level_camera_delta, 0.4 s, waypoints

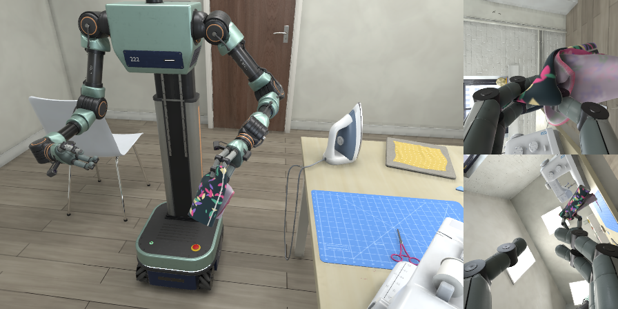R -442 468 839, 85 -18 -50, 40 83 38, 34, tips 0 -26 145, 12 24 147, -12 25 147. L -41 483 740, -48 25 -84, 8 97 25, 0, tips 0 9 145, 12 -6 143, -12 -4 143. Camera 1448, 0 48 88, 100 0 0

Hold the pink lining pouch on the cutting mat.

R500500500500500500501t500499500i500500500m500500500 L599509472509482495500t500493497i500513492m500504499
